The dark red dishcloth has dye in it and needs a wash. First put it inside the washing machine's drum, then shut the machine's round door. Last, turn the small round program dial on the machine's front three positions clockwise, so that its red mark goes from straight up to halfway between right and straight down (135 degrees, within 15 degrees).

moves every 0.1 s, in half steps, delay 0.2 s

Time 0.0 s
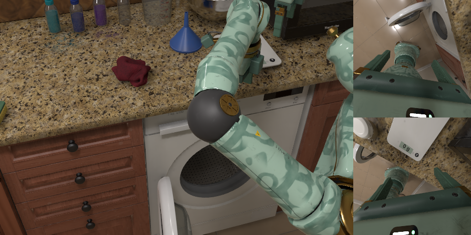C543 R581680546500600500549500587110e652625532 L537677462499600500548500588110e516630393

hold
R493504498500496503500 L499498498
R480514499500492506500 L493498495502500499500
R457532500496482514500 L484496490505498496500
R432548498494470521500 L477496486506498492500
R418558494491464529500 L469494482508498491500
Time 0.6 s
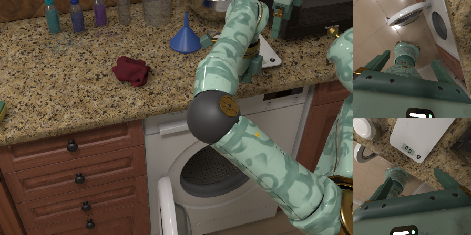C543 R576683546495600499542503590110e651628535 L536677461501600502547498588110e515631391

R414560490486462539500 L463494479508498491500
R426556485481464545500 L462494478508496491500
R443546483480468550500 L462494478509496492500
R466536482479474552500 L460494479511496491500
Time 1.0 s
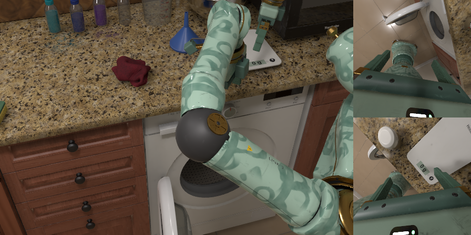C543 R559696544473595485514519597110e647642545 L528676456508599507545490589110e511634382

R488524484479484555500 L459494477511498491500
R511514485484494551500 L462494478511496491500
R528506486488502547500 L468496478509496492500
R534498487493508541500 L472496480508496493500
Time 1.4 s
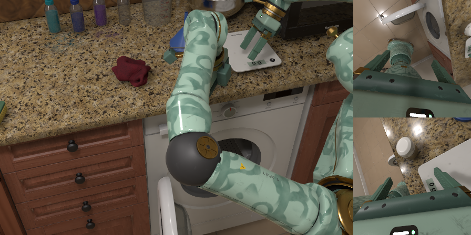C543 R556702540443576468492534594110e659665549 L519675452514598516542480589110e507638373

R538496488496514538500e567646455 L473496484507498496500
R542498487499518535500 L477496486507498496500
R548502488499520535500 L480498486506498495500
R541500486499522538500 L484498488505498496500
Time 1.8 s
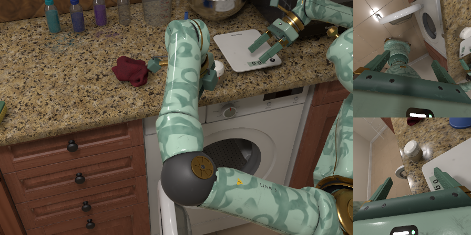C543 R564702538421555472490534594110e674696540 L513674448518596522539473588110e505642367

R531498487500524540500 L486498491
R508494488501524541500 L493498495503498500500
R477488491500524543500
R452484494500520540500 L501500502500500500500
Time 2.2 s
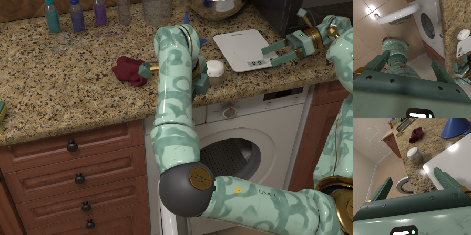C543 R570701535405529487497531595110e681721519 L511674446519595525537470588110e505643364

R442480495502518533500e437570467
R438482493504516526500e425562481
R433482490504514520500e417556484
R429486488505514515500e406550486
